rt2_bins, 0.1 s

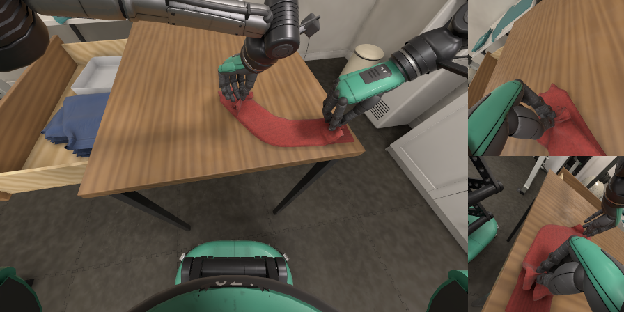R 446 -243 885, -1 1 -100, -2 100 1, 0, tips 16 40 125, 22 52 126, 3 47 125, -13 47 122, -28 49 109. L 554 -20 882, 0 0 -100, -82 -58 0, 0, tips 16 -41 124, 23 -51 126, 8 -50 126, -13 -47 122, -28 -49 109. Base. Head 0 46. Camera 177 0 1186, 51 0 -86, 0 -100 0

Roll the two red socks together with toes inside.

0 129 127 124 128 128 128 254 128 128 128 128 128 128 128 128 128 128 128 128 128 128 128 129 127 124 128 128 128 255 128 128 128 128 128 128 128 128 128 128 128 128 128 128 128 128 128 128 128 128
